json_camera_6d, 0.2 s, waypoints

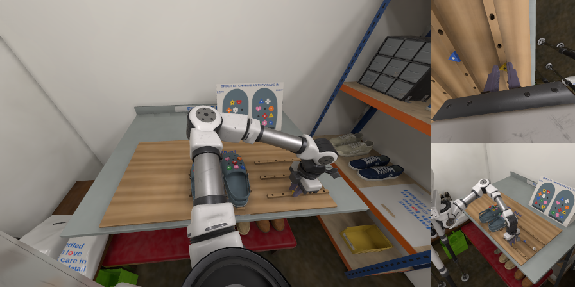R 320 192 583, 0 75 67, 8 66 -74, 17. Base. Camera 571, 0 -75 -66
{"arm": {"position": [0.320, 0.192, 0.583], "rotation": [0.996, -0.056, 0.062, 0.084, 0.663, -0.744], "gripper": 0.017}, "base": [0.000, 0.000, 0.000]}

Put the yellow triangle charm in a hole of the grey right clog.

{"arm": {"position": [0.320, 0.187, 0.579], "rotation": [0.996, -0.057, 0.062, 0.084, 0.663, -0.744], "gripper": 0.000}, "base": [0.000, 0.000, 0.000]}
